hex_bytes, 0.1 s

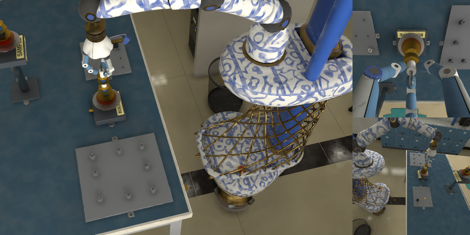R -213 1010 899, -1 100 0, -25 0 -97, 22, tips 0 -19 147, 17 9 146, -17 9 146. Base. Camera 2028, 3 82 58, 100 -3 0

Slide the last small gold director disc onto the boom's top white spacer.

7FF80278C800800800D46800800800800800800800800800800800800
